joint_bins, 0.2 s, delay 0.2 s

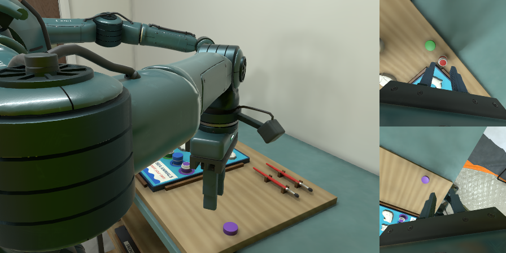R joints 104 87 -106 127 -90 88 91, 329 -359 135, 0 0 -100, -77 -64 0, 33. L joints 91 8 -110 36 107 -79 62, 630 138 83, -1 0 -100, 58 -82 -1, 36. Torso joints 393. Base. Camera 71 -711 431, 48 80 -38, 86 -51 1

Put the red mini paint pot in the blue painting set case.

128 128 128 128 128 128 128 76 128 128 128 127 128 128 128 83 128 128 128 128
